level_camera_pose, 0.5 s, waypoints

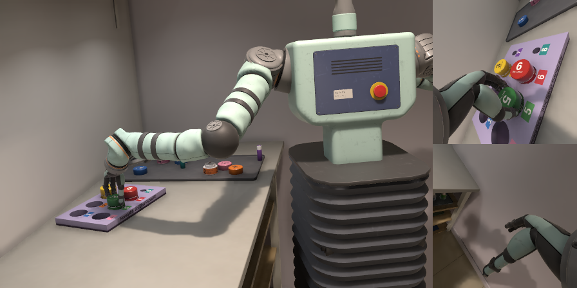R 462 381 1793, 0 100 -1, -7 1 100, 81, tips 13 -10 103, 18 89 104, 3 90 105. L -326 496 1379, -1 100 0, 62 0 -79, 40, tips 11 -13 104, 21 -65 105, 4 -67 104. Base. Camera 544, -2 25 97, 100 8 0
R615595698500600499493501600081t500500500i500500500m500500500 L418624595499600500562500421040t500500500i500500500m500500500 B500500500

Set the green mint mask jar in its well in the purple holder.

R615595698500600500493500600081 L418627594500600499460499408026t506462486i497520495m500521494 B501500500
